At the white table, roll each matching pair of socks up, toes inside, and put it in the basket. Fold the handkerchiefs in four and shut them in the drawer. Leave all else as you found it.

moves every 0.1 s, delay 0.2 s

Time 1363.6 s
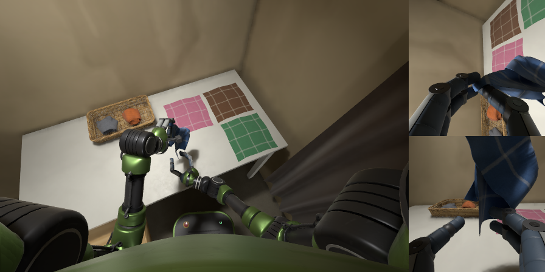C562 R469705332443499582582500557035t500473645i512526647m488526647e561652246 L468650348518544588509588454000t500504646i512496647m488496647e444651232 E497562

Rt500499501i500501501m500500501
Rt500503500i500498500m500498500
Rt500500501i500500501m500499501
Rt500502500i500498500m500498500
Rt500508497i500493498m500494498
Rt500501500i500498500m500499500
Rt500504499i500496499m500496499
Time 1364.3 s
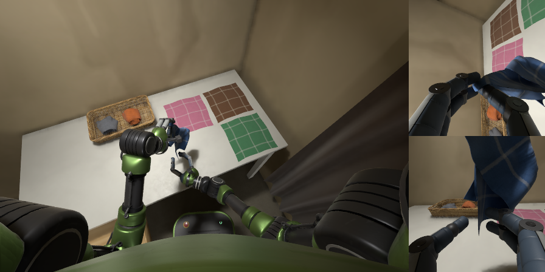C562 R469705332443499582582500557024t500479645i512520646m488520646e561652246 L468650348518544588509588454000t500504646i512496647m488496647e444651232 E497562

Rt500497502i500502501m500502501
Rt500504499i500497499m500497499
Rt500499501i500501501m500500501
Rt500503500i500498500m500498500
Rt500498501i500501501m500500501
Rt500499500
Rt500505499i500496499m500496499
Rt500500501i500499500m500499500
Rt500505499i500495499m500496499
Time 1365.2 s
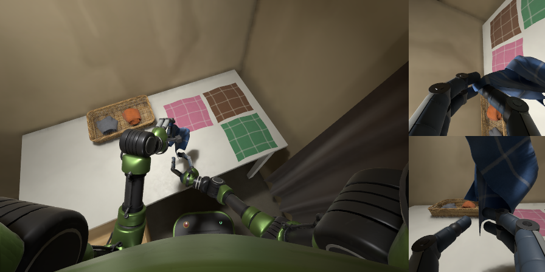C562 R469705332443499582582500557016t500483645i512516646m488517646e561652246 L468650348518544588509588454000t500504646i512496647m488496647e444651232 E497562

Rt500499501i500500501m500499501
Rt500503499i500498500m500498500
Rt500501501i500499501m500499501
Rt500502500i500498500m500499500
Rt500507497i500494498m500494498
Rt500501500i500498500m500499500
Rt500505498i500495498m500495498
Rt500498502i500501501m500501501
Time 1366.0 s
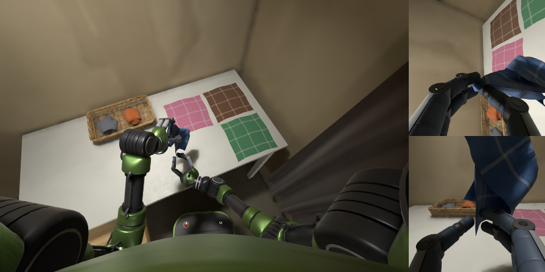C562 R469705332443499582582500557006t500489644i512511646m488512646e561652246 L468650348518544588509588454000t500504646i512496647m488496647e444651232 E497562

Rt500503499i500497499m500497499
Rt500506497i500495498m500495498
Rt500511494i500491496m500491496
Rt500510496i500491497m500492497
Rt500509496i500492497
Rm500494498
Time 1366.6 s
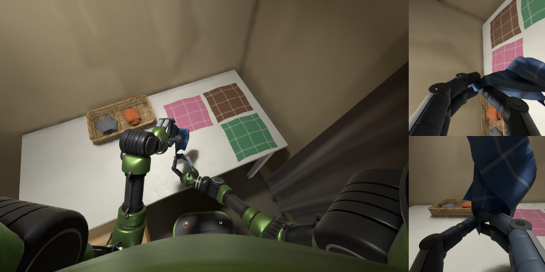C562 R469705332443499582582500557000t500494642i512506644m488506644e561652246 L468650348518544588509588454000t500504646i512496647m488496647e444651232 E497562

Rm500493498
Rt500509496i500492497
Rm500493497
hold
Ri500491496m500493497
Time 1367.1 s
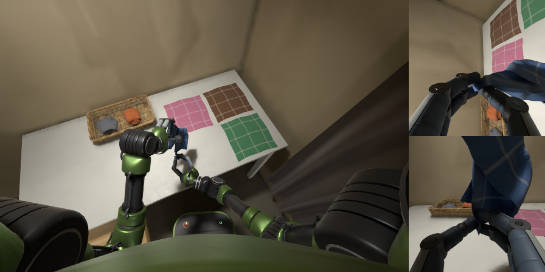C562 R469705332443499582582500557000t500495642i512506645m488505644e561652246 L468650348518544588509588454000t500504646i512496647m488496647e444651232 E497562

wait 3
L500499499
R501499499500500499500 L499499499500501501500
R502498498499500497500 L497500499
R503497496499501494500 L495500499500501501500
R503496495499502492500 L493500499499502501500
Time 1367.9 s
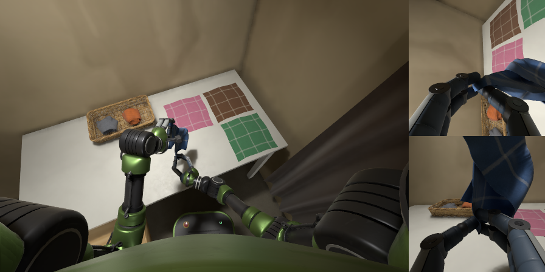C562 R469705332443500582582500557000t500495643i512506645m488505644e561652246 L468650348518544588508588454000t500504646i512496647m488496647e444651232 E497562

R504495494499502490500 L490501498
R505494494498502489500 L489501499499503501500
R506494494498502488500 L488501499499503501500
R505494494498502488500 L489501499499503501500
R505494494498502488500 L488501499499502502500
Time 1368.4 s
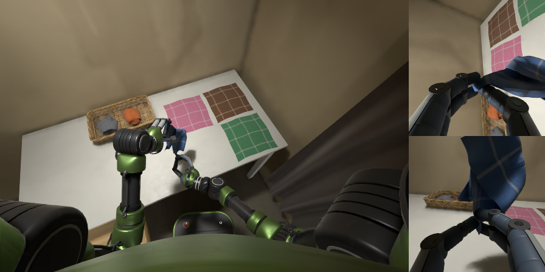C562 R471703330446510583583489555000t500495643i512506645m488505644e566651241 L464651348520545587506588453000t500504646i512496647m488496647e445651232 E497562

R505494494498502489500 L488502499499502502500
R505493494498502489500 L488502499499503501500
R505493494498502489500 L488502499499503501500
R505492494498502488500 L488503499499503501500
R505492494498502488500 L488504498499503502500
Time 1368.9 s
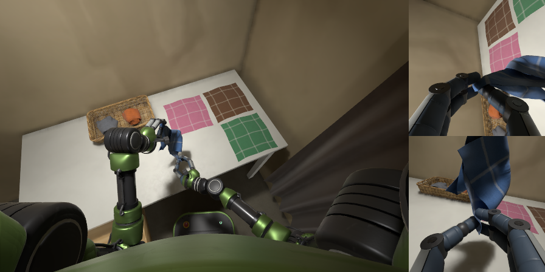C562 R473701328451522584581476553000t500495643i512506645m488505644e572650237 L458652348523547585502587451000t500504646i512496647m488496647e447652233 E497562

R506491495498502488500 L487505498
R507491495498502488500 L487505498499502501500
R507490495498502488500 L487505499499502501500
R507491495498502488500 L487505499499503502500
R507491495498502488500 L487505499499503502500
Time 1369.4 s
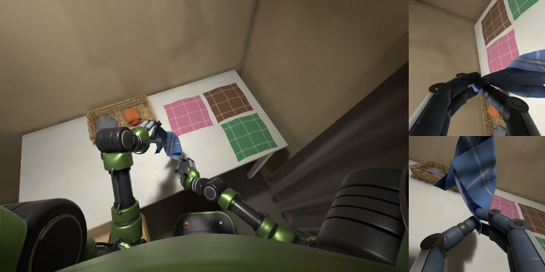C562 R475697326458533585577463552000t500495643i512506645m488505644e576649235 L453654347526549583499586450000t500504646i512497647m488496647e448652234 E497562

R506491495498502488500 L487505498499503502500
R506491495498503488500 L487505498499503501500
R505490496498503488500 L487506498499503501500
R505489496498502488500 L488507498499502501500
R504488496498502488500 L489507498499502502500
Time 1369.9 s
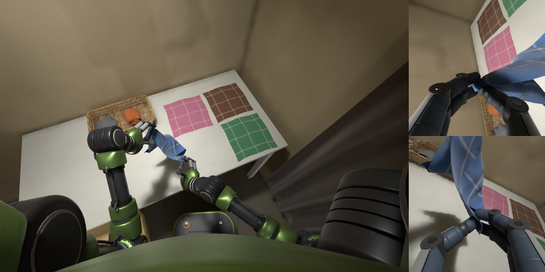C562 R478694324468543585570451551000t500495643i512506645m488505644e578649236 L447657347529551581494585448000t500504646i512497647m488496647e449652235 E497562

R504488496498502488500 L489507497499503502500
R504488496498502488500 L489507497
R504487497498502488500 L489508496499503501500
R503487497498502488500 L490509496499503501500
R503488497498502488500 L490508496499503501500
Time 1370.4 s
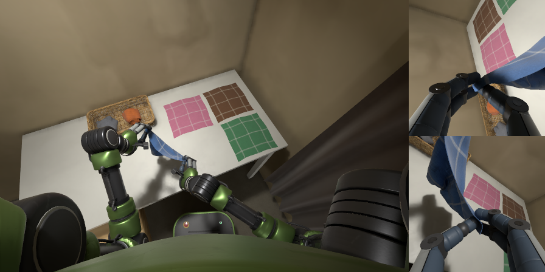C562 R481689322479550584562440551000t500495643i512506645m488505644e577649239 L442660346531553579490585447000t500504646i512497647m488496647e449652236 E497562

R502488496498502488500 L490508497499502502500
R503488496498502488500 L490508497499502502500
R502488497498502488500 L490508497499503502500
R502488497498503489500 L491507496499503501500
R501488497498502489500 L492507496499503501500
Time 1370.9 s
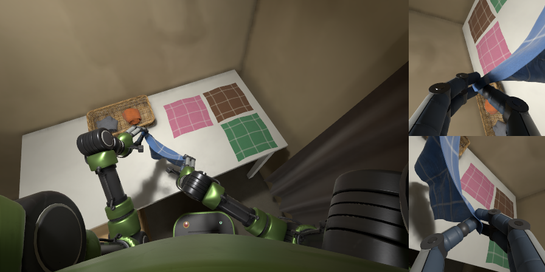C562 R482684321492556583551431552000t500495643i512506645m488505644e572651243 L437664345533555577486583446000t500504646i512497647m488496647e450652237 E497562

R500489497498502488500 L493507495499503501500
R499489498498502488500 L494507495499503501500
R499489498498502488500 L494507495499503502500
R499489497498502488500 L494507495
R500489498498502488500 L494507495499502501500
